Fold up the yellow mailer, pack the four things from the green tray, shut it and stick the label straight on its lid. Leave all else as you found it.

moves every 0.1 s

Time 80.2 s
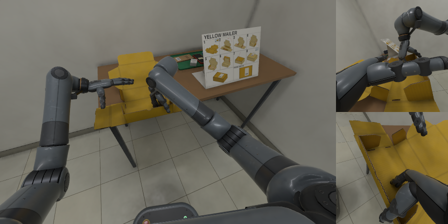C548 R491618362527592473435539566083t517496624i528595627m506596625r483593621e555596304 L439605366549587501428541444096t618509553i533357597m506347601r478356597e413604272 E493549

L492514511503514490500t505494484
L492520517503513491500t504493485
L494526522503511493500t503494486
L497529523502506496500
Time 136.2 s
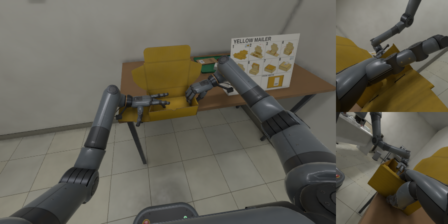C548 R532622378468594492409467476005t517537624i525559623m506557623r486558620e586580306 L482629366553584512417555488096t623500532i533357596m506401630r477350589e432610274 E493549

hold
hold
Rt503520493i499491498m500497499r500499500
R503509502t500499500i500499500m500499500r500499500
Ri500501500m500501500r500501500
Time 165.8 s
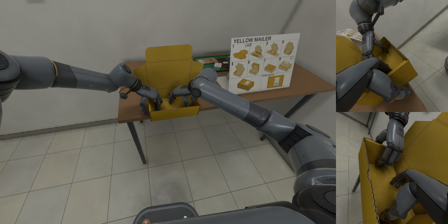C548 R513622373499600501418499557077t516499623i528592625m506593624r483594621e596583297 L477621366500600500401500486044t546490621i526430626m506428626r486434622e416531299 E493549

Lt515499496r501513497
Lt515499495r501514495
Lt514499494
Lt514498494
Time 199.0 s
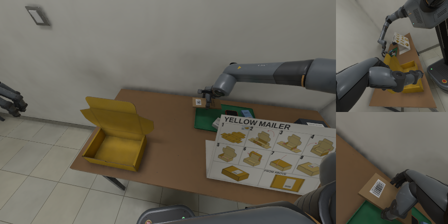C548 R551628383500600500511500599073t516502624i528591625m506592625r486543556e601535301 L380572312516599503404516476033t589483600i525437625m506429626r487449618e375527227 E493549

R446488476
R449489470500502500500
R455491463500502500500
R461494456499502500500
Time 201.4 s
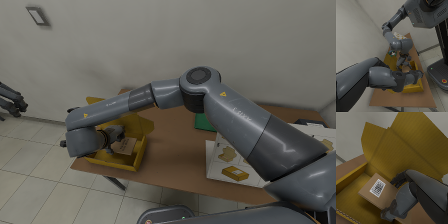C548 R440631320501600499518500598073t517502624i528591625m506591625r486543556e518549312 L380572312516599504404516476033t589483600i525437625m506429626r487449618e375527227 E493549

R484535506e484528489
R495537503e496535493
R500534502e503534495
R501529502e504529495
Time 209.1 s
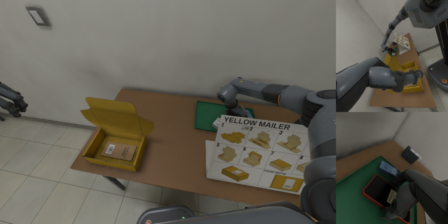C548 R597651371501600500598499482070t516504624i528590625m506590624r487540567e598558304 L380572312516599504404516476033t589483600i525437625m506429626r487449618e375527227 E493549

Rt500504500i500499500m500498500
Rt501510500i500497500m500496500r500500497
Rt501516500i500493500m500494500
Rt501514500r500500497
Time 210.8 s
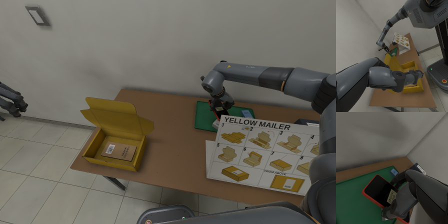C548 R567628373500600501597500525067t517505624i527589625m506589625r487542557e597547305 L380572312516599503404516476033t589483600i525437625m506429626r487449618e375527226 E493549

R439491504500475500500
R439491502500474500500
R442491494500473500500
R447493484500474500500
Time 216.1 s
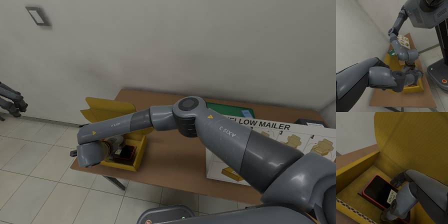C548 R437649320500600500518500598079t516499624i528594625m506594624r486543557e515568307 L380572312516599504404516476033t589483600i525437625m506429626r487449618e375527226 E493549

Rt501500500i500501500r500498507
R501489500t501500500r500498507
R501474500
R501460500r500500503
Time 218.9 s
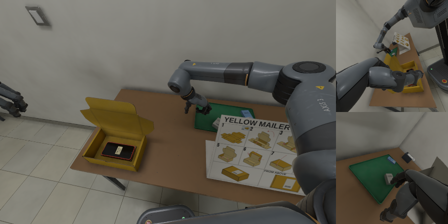C548 R537623362499600500600501498079t517499624i528595625m506595624r487540567e580547315 L380572312516599504404516476033t589483600i525437625m506429626r487449618e375527226 E493549

R541503506500526499500
R543503502500526500500
R545504499500526500500
R544504498500525500500
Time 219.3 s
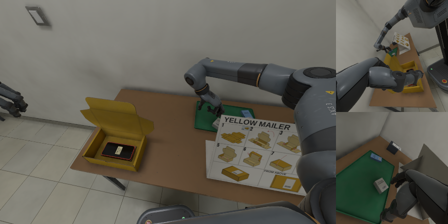C548 R555625363500600500592500460079t517499624i528595625m506595624r487540567e586549312 L380572312516599504404516476033t589483600i525437625m506429626r487449618e375527226 E493549

R542503497500524500500
R538503498500521500500
R532502498500518500500
R519502499500511500500
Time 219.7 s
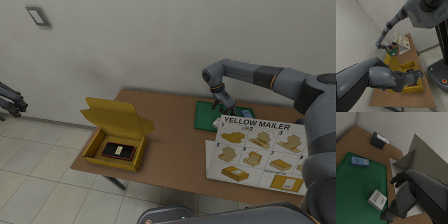C548 R571626363500600500574500433079t517499624i528595625m506595624r487540567e593551308 L380572312516599504404516476033t589483600i525437625m506429626r487449618e375527226 E493549

R507500500500504500500
hold
hold
R499514500t500502500i500498500m500498500
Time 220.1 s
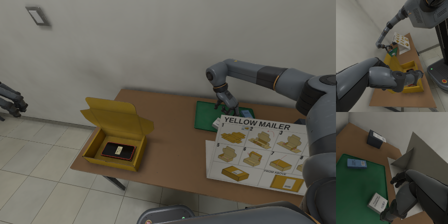C548 R573626363500600500572500430079t517499624i528595625m506595624r487540567e593551308 L380572312516599504404516476033t589483600i525437625m506429626r487449618e375527226 E493549

R499528500t500505500i500495500m500495500
R499534500m500495500
R499531500500501500500t500505500i500495500m500495500
R499528500t500505500i500495500m500495500
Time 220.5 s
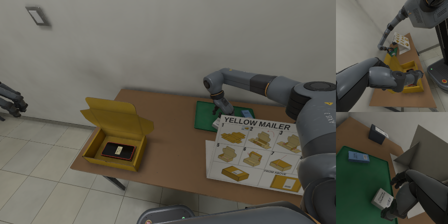C548 R573639363500600500571500430070t517504624i527590625m506590624r487540567e590557309 L380572312516599503404516476033t589483600i525437625m506429626r487449618e375527226 E493549

R499524500t500501500i500499500m500499500
R500520500t500506500i500497500m500497500r500500499
R500516500t500501500i500499500m500499500r500500501
R500509499t500506500i500496500m500497500r500500499
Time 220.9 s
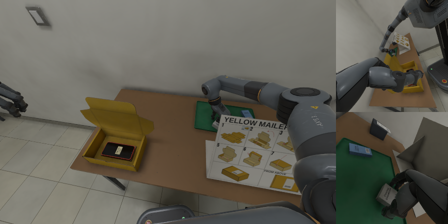C548 R573648363500600500571500430062t517508624i527586625m506587624r487540566e587562310 L380572312516599504404516476033t589483600i525437625m506429626r487449618e375527226 E493549

Rt500499500i500499500m500499500r500500501
R500499500t500499500
Rt500498500
Rt500502500i500497500m500497500
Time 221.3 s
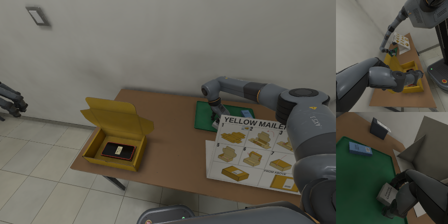C548 R573649363500600500571500430061t517508624i527585625m506585624r487540567e587563310 L380572312516599504404516476033t589483600i525437625m506429626r487449618e375527227 E493549

Rt500505500i500495500m500495500
R500500500
Rt500504500i500495500m500495500
Rt500504500i500495500m500495500
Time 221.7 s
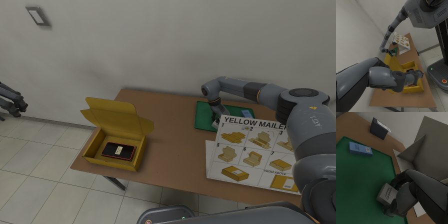C548 R573649363500600500571500430051t517513624i527580625m506581625r487540567e587563310 L380572312516599504404516476033t589483600i525437625m506429626r487449618e375527226 E493549

Rt500504500i500495500m500495500
Rt500504500i500495500m500495500
Rt500499500i500499500m500499500
Rt500505499i500498499m500498499r500500499
Rt501511499i500496500m500496499r500500497
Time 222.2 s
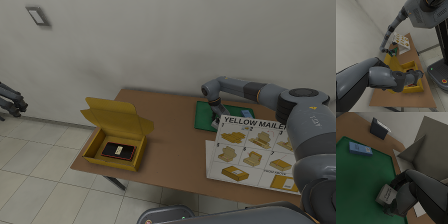C548 R573649363500600500571500430045t517515624i526576624m506576624r487540567e587563310 L380572312516599504404516476033t589483600i525437625m506429626r487449618e375527226 E493549

Rt501516498i500494499m500494498
Rt501514498r500500497
Rt501515498i499491499m500492499r500500497
Rr500500497
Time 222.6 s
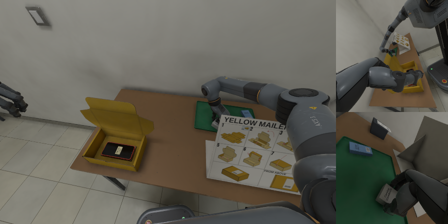C548 R573649363500600500571500430043t517516624i526576625m506576624r487540563e587563310 L380572312516599504404516476033t589483600i525437625m506429626r487449618e375527226 E493549

Rr500500497
R500498500m500492498r500500497
R500489500
R500477500r500501497
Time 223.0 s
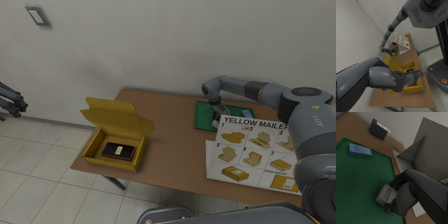C548 R573645363500600500571500430043t517516624i526575625m506576625r487540559e588562310 L380572312516599503404516476033t589483600i525437625m506429626r487449618e375527226 E493549

R498466500500498500500
R493461501500496500500
R478464503500488500500r500501499
R464472506500479500500
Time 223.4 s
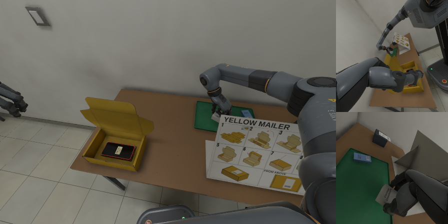C548 R566630364499600500580501440043t517516624i526575625m506576625r487542557e590554310 L380572312516599504404516476033t589483600i525437625m506429626r487449618e375527227 E493549

R456482508500475500500
R454489508500474499500
R454492506500474499500
R456493504500474500500
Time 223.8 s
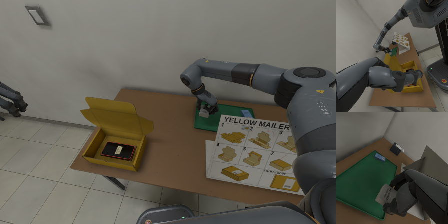C548 R547626367500600500597500474043t517516624i526575625m506576625r487542557e582550314 L380572312516599503404516476033t589483600i525437625m506429626r487449618e375527226 E493549

R459493500500474500500
R463494495500473500500
R466496489500473500500
R470497484501474501500
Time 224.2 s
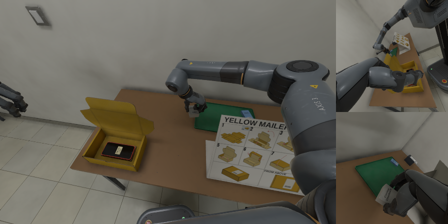C548 R531624364500600500599500514043t517516624i526575625m506576625r487542557e576547316 L380572312516599503404516476033t589483600i525437625m506429626r487449618e375527226 E493549

R474497477500474501500
R478497472500474500500
R481499467500474500500
R482500463500474500500
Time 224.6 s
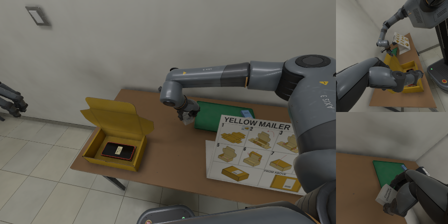C548 R522623351500600500586500551043t517516624i526575625m506576625r487542557e578544316 L380572312516599503404516476033t589483600i525437625m506429626r487449618e375527226 E493549

R482500460500474500500
R479501458499474500500
R475501455499474500500
R471501452499475500500
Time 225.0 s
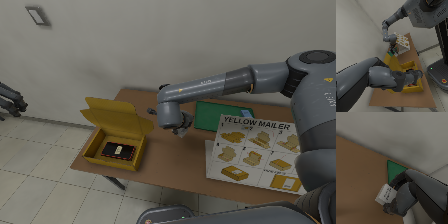C548 R512623333500600500560500580043t517516624i526575625m506576625r487542557e579541315 L380572312516599503404516476033t589483600i525437625m506429626r487449618e375527226 E493549

R466501451500477500500
R462501453500480500500
R455501459500483500500
R449501468499485500500
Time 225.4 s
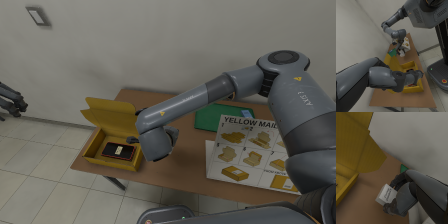C548 R494624314500600500535499594043t517516624i526575625m506576625r487542557e565543319 L380572312516599503404516476033t589483600i525437625m506429626r487449618e375527227 E493549

R444502483499488500500
R441502497500491501500
R440501508500494501500
R440501514500495501500
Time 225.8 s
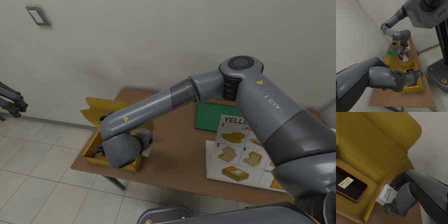C548 R469625313501600500523500597043t517516624i526575625m506576625r487542557e543546320 L380572312516599504404516476033t589483600i525437625m506429626r487449618e375527226 E493549

R443503515500496501500
R449507514500496501500
R463518511
R479529508
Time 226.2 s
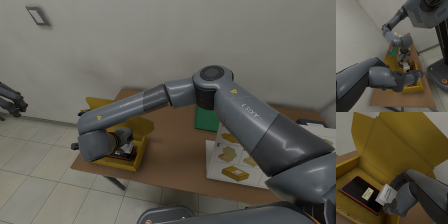C548 R450631317501600500518500598043t517516624i526575625m506576625r487542557e527550316 L380572312516599504404516476033t589483600i525437625m506429626r487449618e376527227 E493549

R492532505
R499530503e498519497
R501524501
R501519501
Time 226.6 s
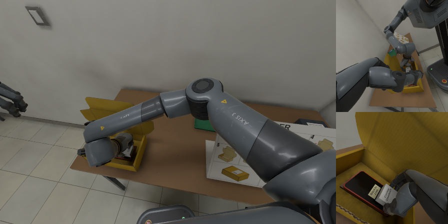C548 R449642318500600500519500598043t517516624i526575625m506576625r487542557e523558314 L380572312516599503404516476033t589483600i525437625m506429626r487449618e375527226 E493549

R500510500
R500503500500499500500
hold
R501501501
Rt500511499i500494499m500495499r500501499
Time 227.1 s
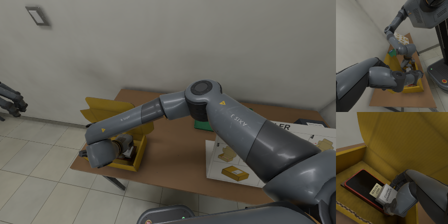C548 R449644318500600500518500598043t517516624i526575625m506575624r487542557e523559313 L380572312516599504404516476033t589483600i525437625m506429626r487449618e375527227 E493549

Rt500504500i500498500m500498500r500501500
Rt500499500i500501500m500501500r500499500
Rt500499500i500502500r500499501
Rt500498500i500502500m500502500
Rt500498500i500502500m500503500
Rt500495500i501506500m500506500r500500501
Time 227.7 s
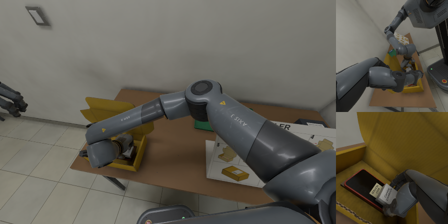C548 R449644318500600500518500598048t517513624i526578625m506578625r487542557e523559313 L380572312516599503404516476033t589483600i525437625m506429626r487449618e375527226 E493549

Rt500494500i501507500m500507500r500499505
Rt500496500r500499505
Rt500499500r500499506
R500497500r500499505
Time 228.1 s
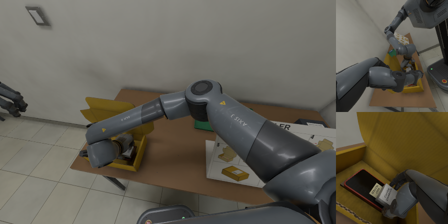C548 R449644318500600500518500598060t517508624i527584625m506584625r487541563e523559313 L380572312516599504404516476033t589483600i525437625m506429626r487449618e375527226 E493549

R500485500
R502471499
R508461497r500500501
R518459495501501500500
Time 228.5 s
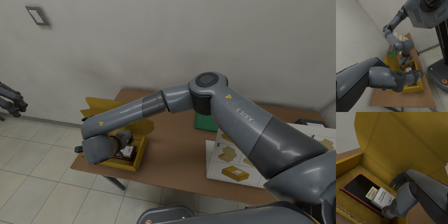C548 R450633318500600500518500598059t517509624i527585625m506585625r487540566e526553315 L380572312516599504404517476033t589483600i525437625m506429626r487449618e375527226 E493549

R537472491500502500500
R554488487500503500500e542489512
R562495485500503499500e546494510
R564497485499503499500
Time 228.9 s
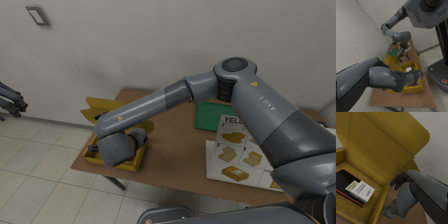C548 R470625313499600501521499598059t517509624i527585625m506585625r487540566e542547320 L380572312516599504404517476033t589483600i525437625m506429626r487449618e375527226 E493549

R564498491499504499500
R563499501499506499500
R558498517500507499500
R553498531500509499500
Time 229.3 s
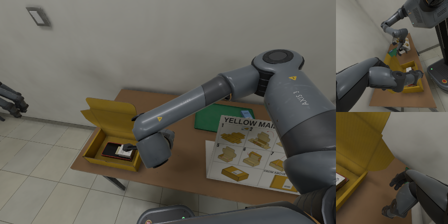C548 R496625314499600501528500596059t517509624i527585625m506585625r487540566e565542319 L380573312516599504404517476033t589483600i525437625m506429626r487449618e375527227 E493549

R546498543499510499500
R539499550499511500500
R534499554500512500500
R531499555500512499500
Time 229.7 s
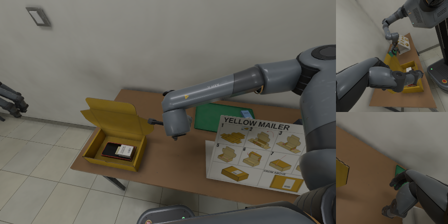C548 R513624335499600500543500590059t517509624i527585625m506585625r487540566e583537313 L380573312516599504404516476033t589483600i525437625m506429626r487449618e375527227 E493549

R528499557500512499500
R527499558501512500500
R528499557501513500500
R532499555501514500500
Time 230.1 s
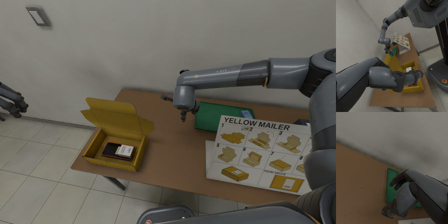C548 R526624359500600500559500581059t517509624i527585625m506585625r487540566e587538311 L380573312516599504404516476033t589483600i525437625m506429626r487449618e375527226 E493549

R540500547501515500500
R549501536501516500500
R557501523501517500500
R561502512500517500500
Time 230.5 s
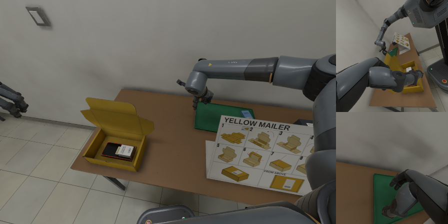C548 R546624375500600500576500565059t517509624i527585625m506585625r487540566e591540309 L380573312516599504404516476033t589483600i525437625m506429626r487449618e375527226 E493549

R564503506500517500500
R564503503501517500500
R563503501501516500500
R563503501500516500500
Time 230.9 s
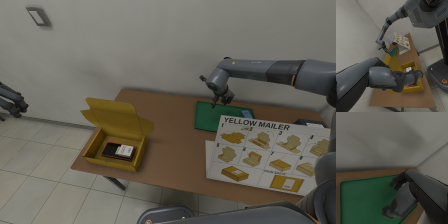C548 R573625377500600500590500544059t517509624i527585625m506585625r487540566e600540302 L380573312516599504404516476033t589483600i525437625m506429626r487449618e375527226 E493549

R564503501500516500500
R563503501500516500500
R559503501500515500500
R554503501500514499500
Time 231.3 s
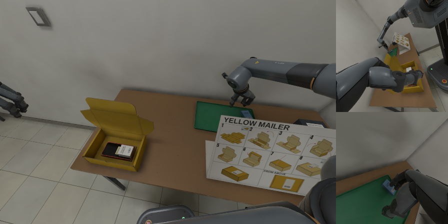C548 R600627378499600500598501522059t517509624i527585625m506585625r487540566e605541297 L380573312516599504404516476033t589483600i525437625m506429626r487449618e375527226 E493549

R548502501500512499500
R543501501500511500500
R536501501500509500500
R529501500500507499500
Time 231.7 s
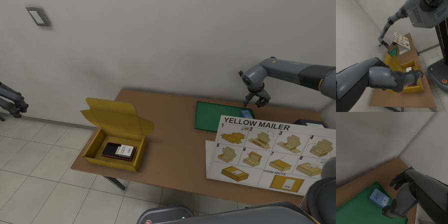C548 R619627378499600500600501505059t517509624i527585625m506585625r487540566e607543296 L380573312516599504404516476033t589483600i525437625m506429626r487449618e375527226 E493549

R517501500500504499500
R506500500501502500500
hold
hold
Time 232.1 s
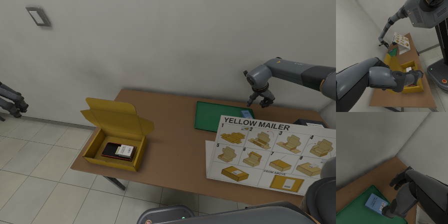C548 R623628378500600501600500501059t517509624i527585625m506585625r487540566e607544296 L380573312516599504404516476033t589483600i525437625m506429626r487449618e375527226 E493549

R498512501500499500500
R497525501500498500500
R497532501
R497530502500498500500
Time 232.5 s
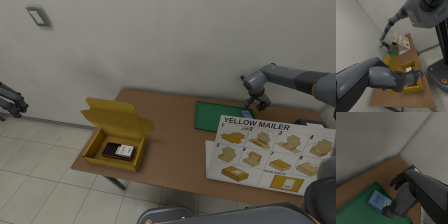C548 R622636379500600500600500503059t517509624i527585625m506585625r487540566e605548298 L380573312516599504404516476033t589483600i525437625m506429626r487449618e375527226 E493549

R497527501
R498522500
R499518500
R499515500
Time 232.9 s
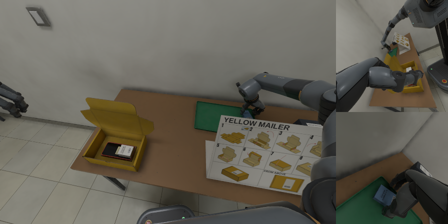C548 R621646379500600500600500504059t517509624i527585625m506585625r487540566e602554301 L380573312516599504404516476033t589483600i525437625m506429626r487449618e375527226 E493549

R497510500
R494506499
R493504499
R492504499
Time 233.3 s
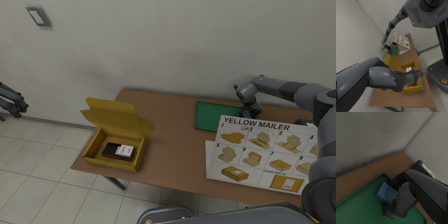C548 R619650379500600500600500504059t517509624i527585625m506585625r487540566e601556302 L380573312516599504404516476033t589483600i525437625m506429626r487449618e375527226 E493549

R492504500
R492503500
R495502500
hold
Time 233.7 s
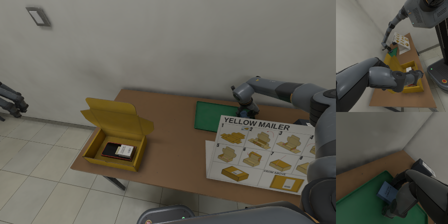C548 R616651379500600500600500504059t517509624i527585625m506585625r487540566e600556302 L380573312516599504404516476033t589483600i525437625m506429626r487449618e375527226 E493549

hold
Rt500502500i500498500m500497500
Rt500504500i500496500m500495500
Rm500495500
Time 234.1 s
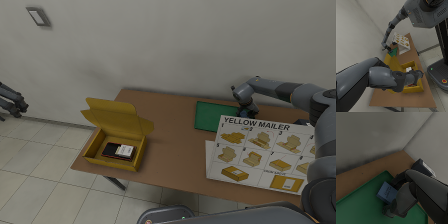C548 R616651379500600500600500504054t517511624i527582625m506582625r487540566e600556302 L380573312516599504404516476033t589483600i525437625m506429626r487449618e375527226 E493549

Rt500504500i500496500m500495500
Rt500504500i500495500m500495500
Rt500504500i500495500m500495500
Rt500504500i500495500m500495500
